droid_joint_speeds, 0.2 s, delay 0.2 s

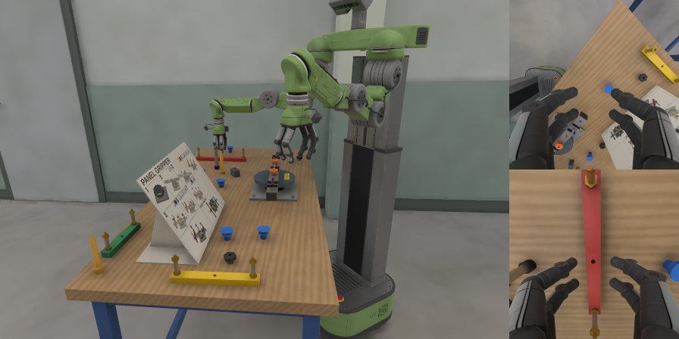R joints 46 25 61 3 146 107 -134, 461 -589 71, 0 0 -100, -59 -81 0, 48, tips 19 -32 147, 18 32 147, -18 32 147, -18 -32 147. L joints 17 34 70 14 105 165 -88, 594 354 295, 0 -1 -100, 100 7 0, 48, tips 18 32 147, 18 -32 147, -18 -32 147, -18 32 147. Torso joints 763. Base. Camera 1126 1099 572, -44 -84 -33, -88 47 -2

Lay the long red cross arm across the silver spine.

[0.00, -0.06, -0.14, 0.09, 0.08, -0.20, 0.10, 0.62, 0.000, 0.000, 0.000, 0.000, 0.000, 0.000, 0.000, 0.000, 0.000, 0.000, 0.000, 0.000, 0.00, 0.01, 0.00, -0.01, 0.00, 0.00, 0.00, 0.62, 0.000, 0.000, 0.000, 0.000, 0.000, 0.000, 0.000, 0.000, 0.000, 0.000, 0.000, 0.000, 0.000, 0.000, 0.000, 0.00]
